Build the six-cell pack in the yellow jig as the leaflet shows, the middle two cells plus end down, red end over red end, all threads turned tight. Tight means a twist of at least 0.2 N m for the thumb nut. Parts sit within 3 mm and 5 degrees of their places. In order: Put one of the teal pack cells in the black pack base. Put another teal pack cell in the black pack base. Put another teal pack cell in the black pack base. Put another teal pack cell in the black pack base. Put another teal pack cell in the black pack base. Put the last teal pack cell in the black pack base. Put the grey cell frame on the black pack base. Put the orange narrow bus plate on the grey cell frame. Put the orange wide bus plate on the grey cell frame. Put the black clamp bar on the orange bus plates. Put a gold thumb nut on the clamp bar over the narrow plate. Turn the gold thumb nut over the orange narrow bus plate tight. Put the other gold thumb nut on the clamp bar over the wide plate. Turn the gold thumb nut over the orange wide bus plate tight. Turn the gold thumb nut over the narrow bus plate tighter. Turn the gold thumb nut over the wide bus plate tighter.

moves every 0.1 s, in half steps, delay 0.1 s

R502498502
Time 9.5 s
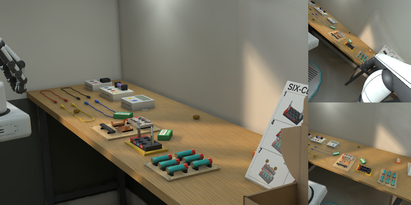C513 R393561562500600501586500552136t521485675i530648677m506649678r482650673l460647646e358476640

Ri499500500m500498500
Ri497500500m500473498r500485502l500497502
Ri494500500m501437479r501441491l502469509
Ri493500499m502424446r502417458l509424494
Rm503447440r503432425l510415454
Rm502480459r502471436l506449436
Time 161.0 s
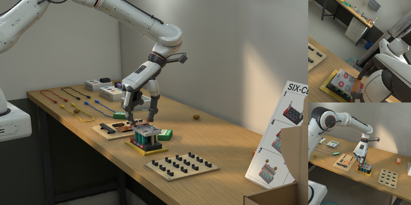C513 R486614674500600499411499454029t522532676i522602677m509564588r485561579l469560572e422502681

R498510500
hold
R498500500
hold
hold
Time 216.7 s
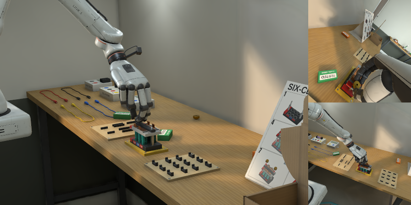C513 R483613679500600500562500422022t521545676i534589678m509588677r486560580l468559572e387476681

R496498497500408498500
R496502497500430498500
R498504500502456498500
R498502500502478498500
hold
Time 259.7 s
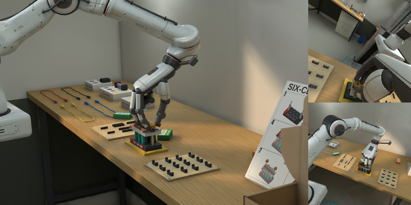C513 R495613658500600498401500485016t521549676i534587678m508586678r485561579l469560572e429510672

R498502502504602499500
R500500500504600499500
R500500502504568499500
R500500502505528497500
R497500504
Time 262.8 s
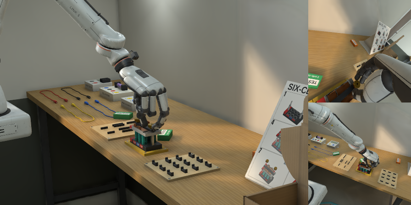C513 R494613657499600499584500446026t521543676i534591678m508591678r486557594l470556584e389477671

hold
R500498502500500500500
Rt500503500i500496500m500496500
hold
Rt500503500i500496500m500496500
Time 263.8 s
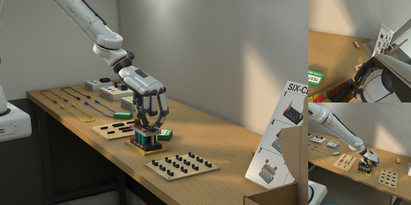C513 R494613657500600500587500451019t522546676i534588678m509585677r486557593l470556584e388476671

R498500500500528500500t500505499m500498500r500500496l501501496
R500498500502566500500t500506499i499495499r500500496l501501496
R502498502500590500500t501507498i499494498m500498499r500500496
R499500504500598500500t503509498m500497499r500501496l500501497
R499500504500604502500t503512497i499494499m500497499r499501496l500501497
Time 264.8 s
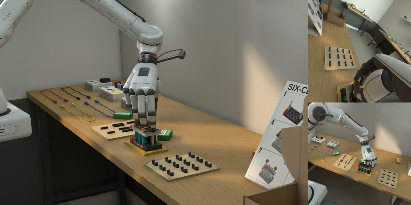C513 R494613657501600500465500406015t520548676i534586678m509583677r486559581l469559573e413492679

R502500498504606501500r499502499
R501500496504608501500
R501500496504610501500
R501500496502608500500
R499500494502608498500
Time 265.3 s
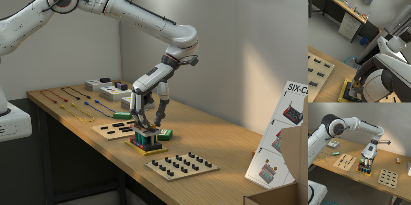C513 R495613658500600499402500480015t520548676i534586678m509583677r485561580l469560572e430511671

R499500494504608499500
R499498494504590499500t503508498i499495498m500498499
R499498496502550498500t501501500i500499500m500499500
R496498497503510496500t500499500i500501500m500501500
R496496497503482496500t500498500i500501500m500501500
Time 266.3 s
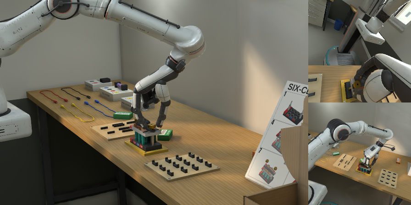C513 R495613657501600501401501514023t519544676i535590679m509587677r485561580l469560572e431513666

R495498503496400501500t501499500r501499501l500499501
R495498503496402501500i499500500m500502501r501496504l500498505
R495496503496402499500t501499500r500497509l502496506
R496496501496400499500t501499500m500502501r499498508l501499506
R496496501496400499500i500499500m500501501l501500502
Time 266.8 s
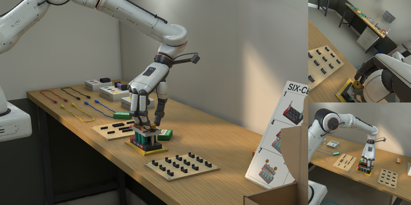C513 R495613657500600501430501429025t520543676i534591679m509589677r487557585l469557577e422501677

R496496499498402500500r500500503l501500502
R496496499498402500500r500500503l500500502
R496496499498400498500r500500503l500500502
R496498499498402498500r500500503l500500502
R494498499498404498500l501500502
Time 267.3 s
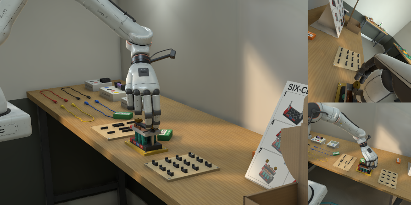C513 R494613657499600500516500401026t521543676i534590679m509590678r486557592l469557581e403485678

R496498499498404498500l501500502
R496496499500412498500
R496500499500434498500l500499501
R496500499503460496500l500499501
R498500500502482498500
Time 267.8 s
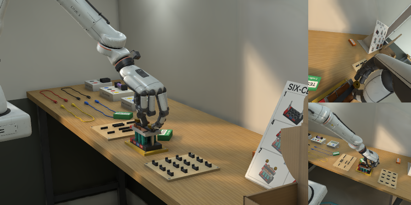C513 R494613656499600499583500444026t521543676i534590679m509590678r486557594l470556584e389477672

hold
hold
hold
hold
Rt500503500i500494499m500496500
Rt500504500m500495500
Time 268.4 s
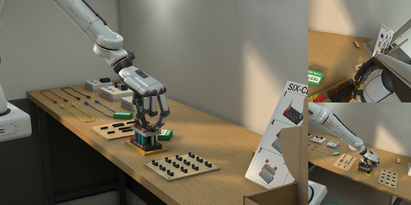C513 R494613656500600500587500450026t521543676i534590679m509590678r486557594l469556584e388477671

Rm500495500
Rt500503500i499500500
Rt501502499i499497499m500499499
Rt501507498i499495498m500497498r500501496l501501497
R498498500500512498500t501509497i499493498m500496498r500500496l501501496
R498498502500546498500t501508498r500500496
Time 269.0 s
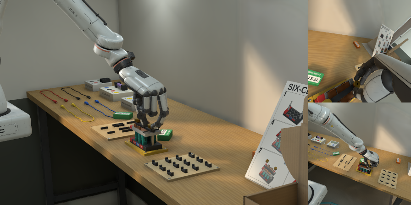C513 R494613656500600500586500449017t521547676i534587678m509584677r486558591l470556582e388477671

R500498502500578500500t501509498r500500496l501501497
R500498502500596502500t502510497i498493498m500497499r500500496l501501497
R499498504500602502500t502513497i498492498m500496499r500501496l501501497
R499498504500606502500m500497499r500501496l500501497
R502498502502606502500t503514497m500496499r500501496l500500497
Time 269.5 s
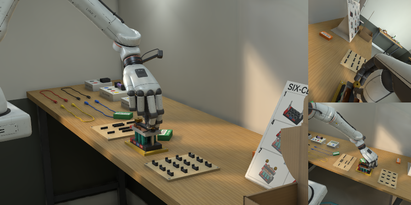C513 R494613657501600500526500403016t520547676i534586678m509583677r486558585l470558577e398482677

R502500502502608502500t503514496r499501496l500501497
R502500500502608502500
R502500500502610502500t503512496r499502498l500501498
R502500500502608500500
R500500498504608501500r500502498l500500499
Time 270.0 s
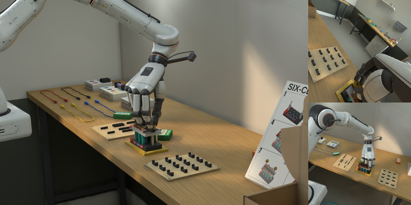C513 R494613657501600499439500421015t520548676i534586678m509583678r486559581l469559573e420499678

R500500498504608501500i499491497
R501500496504608501500t503513496
R501500496504606499500
R501498496504572499500t504513496
R498498498502530498500
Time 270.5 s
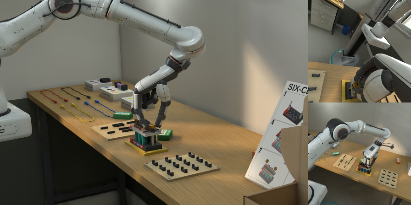C513 R495613657500600499401500517015t520548676i535585678m509583677r486561579l469559572e431514667

R498498498
Rt504512497i498493498
R498498498502502498500t504510498m500497499
R498498498500536498500t504512497
R499498496500576500500t504513496i498491497m499496498
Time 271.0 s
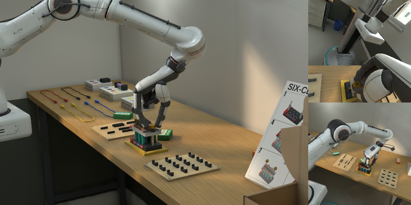C513 R495613658500600500403500526016t521547676i534586678m509583677r486561579l469559572e431514664

R499498496502566500500
R499498496502528498500
hold
hold
Rt502508498i499494498m500498499
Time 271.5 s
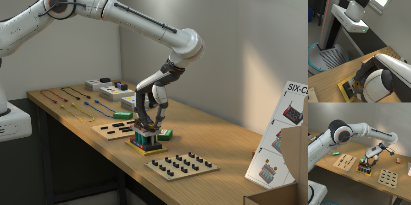C513 R495613657500600500419500559015t521548676i534586678m508583677r486561579l469559572e430513659

R498498498500498498500t500501500i500499500m500499500
R498496500500486500500t500499500i500501500m500501500
R498496500500468500500t500498500i500501500m500501500
R496498501498438500500t500498500i500502500m500502500
R496498501498414500500t500497500i500502500m500502500
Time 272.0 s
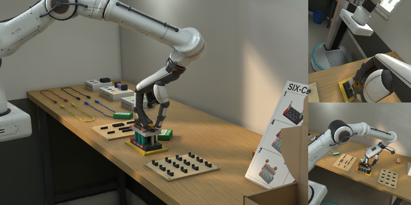C513 R495613657500600501410500544019t520546676i535588679m508585678r486561579l469559572e430514660

R495498503498402500500t500499500m500502499
R495498503496400501500
R495496503496402501500
R495498503496400501500t501499500i499501499m500502500r500497504l500499502
R496498501496400501500m501503501r500497509l501497508
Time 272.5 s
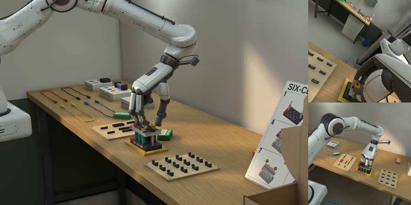C513 R495613657501600501410501456023t520544676i535590679m508587677r486561580l469559572e428508672

R495496503496402499500i499500500r500498506l501498505
R496496501498400500500r500499503
R494496501498400500500r500500503l500500502
R496496501498402500500t500499501
R496498501498402498500r500500503
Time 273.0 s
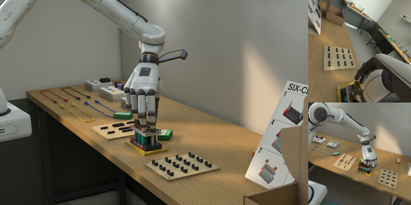C513 R494613657500600501482501402025t521543676i533590678m509590678r486557588l469556579e412491679

R496498499498400498500r500500503l501500502
R494498499498402498500r500500503l501500502
R496496499498404498500r500500503l501500502
R496496499500408498500l500500502
R496500499500428498500
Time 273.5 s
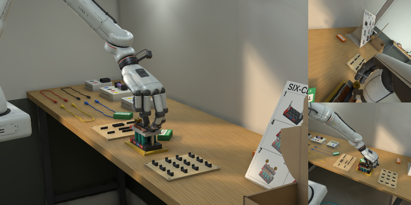C513 R494613657499600499568500426026t521542677i533590678m509590678r486557593l470556583e394479675

R494502499501454496500l500499502
R496502501502476498500l501499501
R498498500502492498500
hold
hold
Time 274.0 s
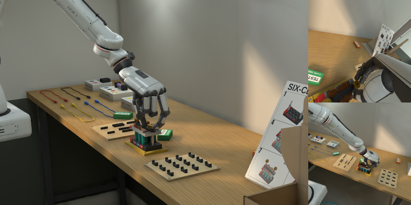C513 R494613657500600500587500451026t521542677i533590678m509590678r486557594l470555584e388477671

hold
Rt500503500i500497500m500498500
Rt500506500i500494500m500495500
Rt500506500i500494500
Rt500502499i500498499m500501500
Rt501506498i499497498m500500499r500500499l500500499
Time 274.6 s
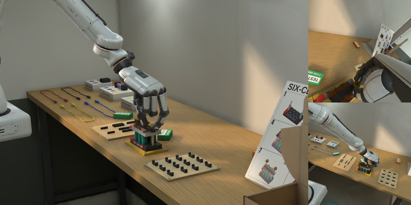C513 R494613656500600500587500450020t521546677i534587678m509587678r486557594l470555584e388476671

Rt501511496i499494497m500497498r500500496l501500496
R498498500500504500500t501514496i499492498m500494498
R500498502500536500500r500500496l501501496
R500498502500572500500t501508498i499494499m500499500r500500496l501501496
R500498502500592500500t502509498i498494498r500500496
R500498502500600500500t503511497i498493498m500499499r500501496l500501497
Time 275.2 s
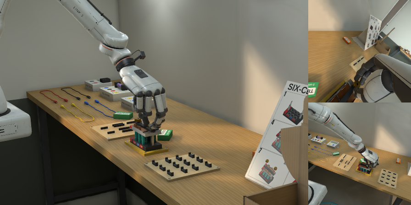C513 R494613657501600500564500423016t520548676i534587678m509584677r486557587l471556578e391478673

R500498502500602502500t504514496m500497499r499501496l500501497
R500498502502606502500r499501496l500501497
R502500502502608502500t504515496i499492498m500496499r499501496l500501497
R502500500502610502500l500501498
R502498500502608502500
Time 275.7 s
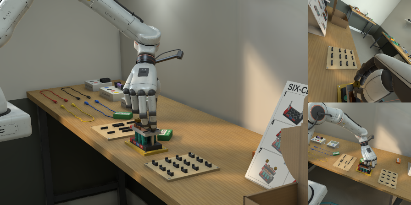C513 R494613657501600500471500404016t520548676i534586678m509584677r486558581l469558573e410490679

R502500498502608502500i498491497r500502499l500501499
R500500498504608501500
R501500496504608501500
R501498496504608501500t504514496r500502499
R501498496504610501500
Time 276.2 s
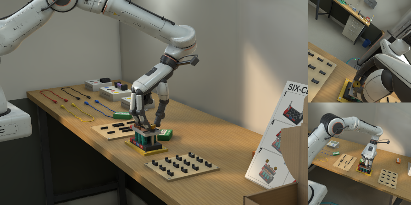C513 R495613658501600499407500464015t520548676i534586678m509584677r486560580l469559572e428508673

R499498496502610498500
R499498496502608498500
R499498496504584499500
R499498496505542497500
hold
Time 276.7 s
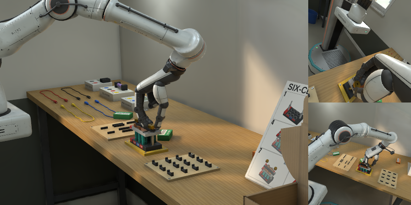C513 R495613657499600499418500558015t520548676i534586678m509584677r486561579l469559572e430514660

hold
Rt505510498i498493498m500498499
Rt502505499i499496499m500499500
Rt499500500i500499500m500499500
R496498499500492500500t499499500i500501500m500501500
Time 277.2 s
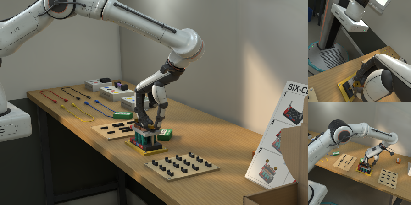C513 R495613657500600500419500559017t521548677i534587679m509584677r486561579l469559572e430513659

R496496499500478500500t500498500m500501500
R498496500498452500500t500498500i500502500m500502500
R498496502498424500500t500498500i500503500m500503500
R497498504498408500500t500498499
R495498503498402502500m500502499
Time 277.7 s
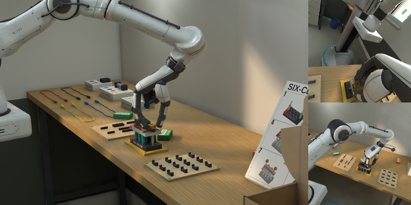C513 R495613657501600501402501520023t520544677i534590679m509588677r486561579l469559572e431514663

R493498503496400501500t500499500
R495498505496400501500t501499500r500499502l500499502
R495498503496400501500m500501501r500495505l501496504
R496496501496400499500t501499500i500499499r500499507l500499506
R496496501498400500500r500499505l501499504
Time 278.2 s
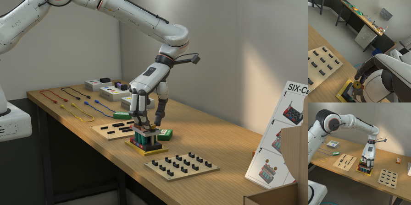C513 R495613657500600501426501433026t521543676i534591679m509590677r486558583l469557575e424504676

R495496503498402500500r500500503l500501505
R496498501496402499500r500500503
R494496499496402497500r500500503l500500502
R494496499498402498500r500500503l501500502
R496496499498402498500r500500503
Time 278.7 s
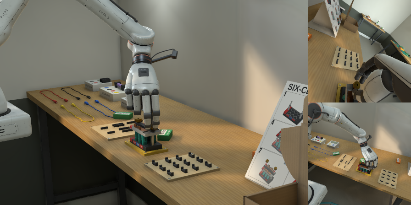C513 R494613657500600500510500401026t521542676i534590678m509590677r486558589l469557581e406487679

R496498499498402498500r500500503l501500502
R496498499500404498500l500499501
R496498501500416498500r500499502l500499501
R496500499500440498500
R496502499500464498500l501499501
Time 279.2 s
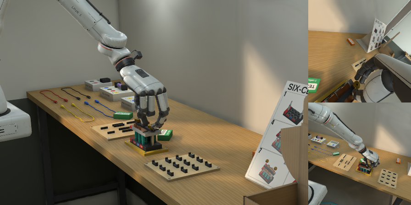C513 R494613657499600499581500441026t521542676i534590678m509590677r486558593l469556584e390477672

hold
hold
R500496500500500498500
hold
hold
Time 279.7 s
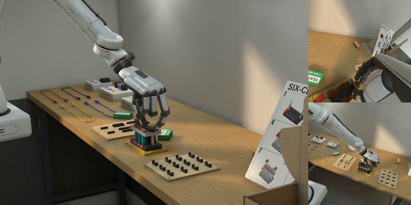C513 R494613656500600500587499450026t521542676i534590678m509590677r486557594l470555584e388477671

Rt500504500i500496500m500496500
hold
Ri500496500m500496500
Rt500499500i499500500m500501500
Rt501503499i499499499m500499499r500500499l500500499
Rt501506498i499497499m500498499r500500496l501500496
R498498502500518500500t501505499
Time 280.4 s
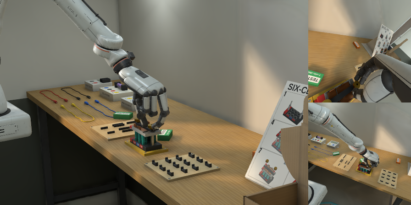C513 R494613656500600500587499450021t521545676i533588678m509587677r486557594l470555584e388477671

R498498502502554500500r500500496l501501496
R500498502502584500500t501505499r500500496l501501496
R500500502500598502500t501506499i499496499r499500496
R499500504500602502500t501509498i499495499m500497499r499501496l500501497
R499500504500606502500t502511497r500501496l500501497
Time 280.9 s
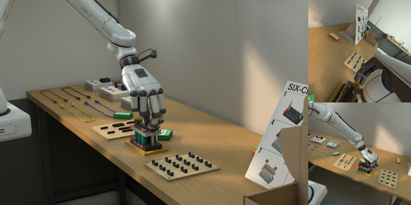C513 R494613657501600500540500408018t521546676i533586678m509585677r486557586l470557577e395480676

R500500502500606502500t502511497i499494498m500496499r500501496l500501497
R502502502502606502500t503512497r500501496l500501497
R502502500502610502500t503513497i499492498m499495499
R502500500502610502500m499495498r499502498l500501498
R500500498504608503500l500501499
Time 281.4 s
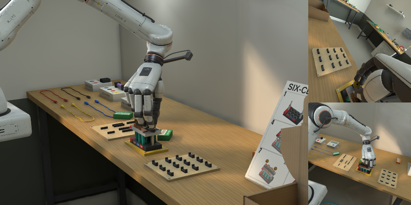C513 R494613658501600499443500418015t520548676i534587678m509584677r486558581l469558573e416495679

R500502498504608501500
R501502496504608501500r500502499
R501502496504608501500
R501502496504608499500
R499500496502606498500
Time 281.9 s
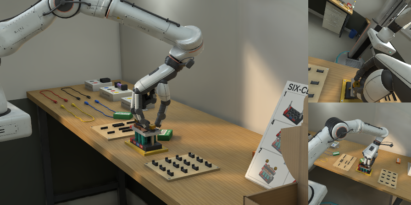C513 R495613658500600499400500505015t520548676i534587678m508583676r486561579l469559572e431513669

R499500496502600498500
R499500496504564499500
hold
hold
hold
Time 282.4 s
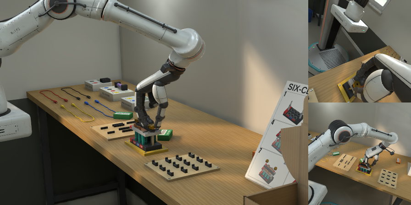C513 R495613657499600500419500559015t520548676i534587678m508583676r486561579l469559572e430513659

Rt502506498i499495498m500498499
R498500500500496498500t500499500i500499500m500499500
R498498500500484498500i500501500m500501500
R498496500498468500500t500499500i500502500m500502500
R496498499498440500500t500498500i500502500m500503500
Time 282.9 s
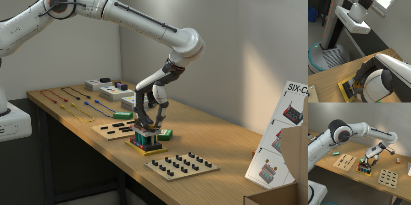C513 R495613657500600500415500552018t520547676i534588679m508584677r486561579l469559572e430513659

R496498501498414500500t500497500i500502500m500503500
R495498503498402502500i500502500m500502500
R495498503496400501500m500502500
R495498503496402501500m500501500r500499502l500499502
R495496503496402501500t501499500m500501500
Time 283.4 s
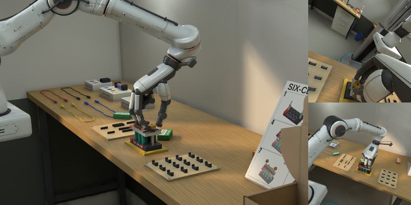C513 R495613657501600501404501473024t520544676i534591678m508588677r486561579l469559572e429511670

R496496501496402501500m501502501r500497508l501497507
R496496501498402500500i499499500r500498505l501499504
R496498501498402500500r500496506l501498507
R496496501496400499500r500498505l501499506
R496496501496400497500
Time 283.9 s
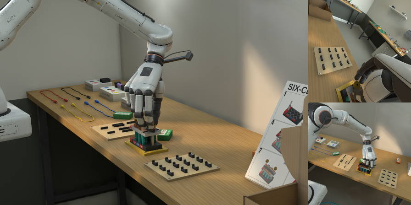C513 R494613657500600501464500407026t521543676i533590678m509590678r486556588l469556580e416495679

R494496499498400498500r500500503
R494498499498400498500r500501502l500500501
R496498499498402498500r500501502
R496498499500404498500
R496496497500410498500
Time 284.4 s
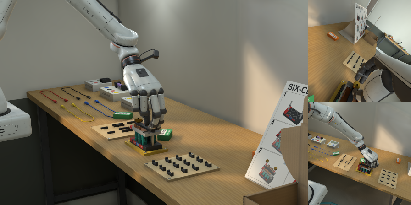C513 R494613657500600499546500411026t521543676i533590678m509590678r486557593l469556584e397481676

R496498499500428498500
R496502501500454498500
R498500500502476498500
hold
hold
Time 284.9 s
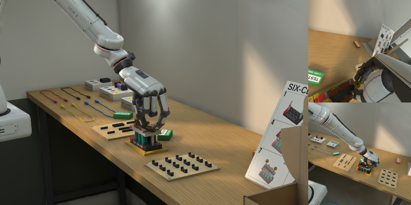C513 R494613657499600500587500451026t521543676i533590678m509590678r486557593l469556584e389477671

R498498500500502498500
hold
Rt500501500i500497499m500498500
Rt500504500i500494499m500495500
Ri500495500
